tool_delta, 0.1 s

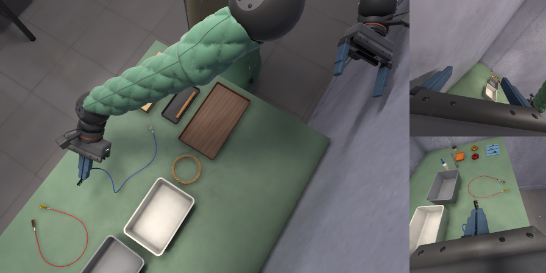R -350 838 144, -30 65 -70, -92 0 39, 2. L 352 621 321, -32 9 -94, -89 -37 27, 110. Camera 997, -1 96 29, 100 1 0

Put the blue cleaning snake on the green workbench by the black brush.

R482507552500500500498 L500500500500500500500
